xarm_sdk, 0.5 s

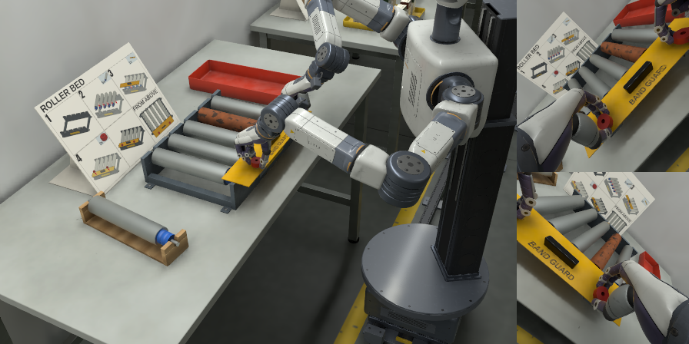R 469 12 110, 0 0 -100, 92 -40 0, 22, tips 19 28 124, 24 64 124, 7 66 125, -10 40 61, -21 39 55. L 594 215 110, 0 0 -100, -68 74 1, 22, tips 14 -28 124, 25 -65 125, 5 -65 125, -10 -40 61, -21 -39 55. Base. Camera 630 1476 1032, -2 -80 -60, -100 7 -5
right.set_servo_cartesian([468.8, 11.6, 110.2, -179.9, 0.2, 66.4])
right.set_gripper_position(191)
right.move_thumb(18.7, 28.2, 124.0)
right.move_index(24.5, 63.7, 124.3)
right.move_middle(6.6, 65.8, 125.0)
right.move_ring(-10.0, 39.7, 61.2)
right.move_little(-20.8, 39.2, 55.1)
left.set_servo_cartesian([594.0, 214.6, 110.0, 179.7, 0.0, -137.4])
left.set_gripper_position(196)
left.move_thumb(13.7, -28.2, 123.9)
left.move_index(24.5, -65.2, 125.4)
left.move_middle(5.1, -65.4, 124.6)
left.move_ring(-9.8, -39.9, 61.4)
left.move_little(-20.8, -39.5, 55.3)
base.move(0.0, 0.0, 0.0)

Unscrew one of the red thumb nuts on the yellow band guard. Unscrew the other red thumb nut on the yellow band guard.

right.set_servo_cartesian([469.5, 8.6, 111.2, -179.7, 0.1, 122.1])
right.set_gripper_position(77)
right.move_thumb(13.5, 39.8, 120.6)
right.move_index(22.9, 61.0, 123.8)
right.move_middle(6.3, 59.2, 123.0)
right.move_ring(-9.9, 40.8, 57.2)
right.move_little(-21.2, 40.3, 51.6)
left.set_servo_cartesian([594.3, 213.9, 110.9, 180.0, 0.1, -81.8])
left.set_gripper_position(76)
left.move_thumb(18.2, -43.3, 119.3)
left.move_index(22.2, -55.3, 122.4)
left.move_middle(6.1, -58.3, 121.6)
left.move_ring(-9.7, -41.0, 57.4)
left.move_little(-20.8, -39.7, 52.6)
base.move(-0.2, -0.1, 0.0)
